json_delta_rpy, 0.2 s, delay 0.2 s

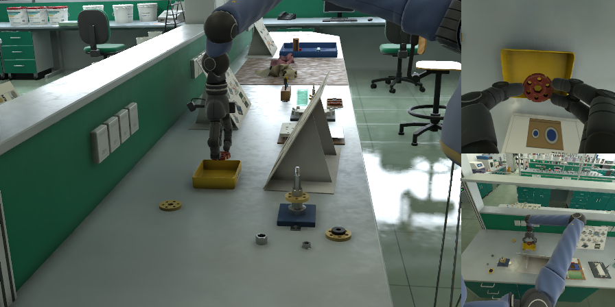R 741 -332 77, -1 2 -100, -28 -96 -1, 47, tips 0 -36 161, 15 32 160, -15 33 160. Camera 897 1280 590, -11 -95 -30, -99 12 -3

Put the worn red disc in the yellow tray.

{"arm": {"position": {"x": 0.3, "y": 1.0, "z": -0.1}, "grip": 0.21}}
